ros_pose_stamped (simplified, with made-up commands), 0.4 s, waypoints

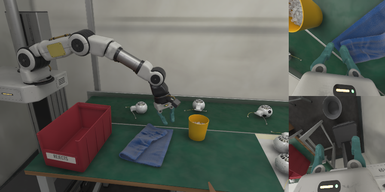R 396 66 181, 0 0 -100, 0 -100 0, 72. L 70 786 70, 0 27 -96, 51 -83 -24, 15. Camera 784 863 490, -89 -22 -40, -24 97 0
right_pose: {position: {x: 0.3964, y: 0.0662, z: 0.1814}, orientation: {x: 1.000, y: 0.000, z: -0.001, w: 0.001}}
right_gripper: {position: 0.0720}
left_pose: {position: {x: 0.0703, y: 0.7864, z: 0.0698}, orientation: {x: -0.955, y: -0.262, z: -0.037, w: 0.134}}
left_gripper: {position: 0.0148}

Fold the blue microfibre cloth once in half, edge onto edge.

right_pose: {position: {x: 0.3964, y: 0.0665, z: 0.1813}, orientation: {x: 1.000, y: 0.000, z: 0.000, w: 0.001}}
left_pose: {position: {x: 0.1283, y: 0.7573, z: 0.0838}, orientation: {x: -0.859, y: -0.489, z: -0.040, w: 0.146}}
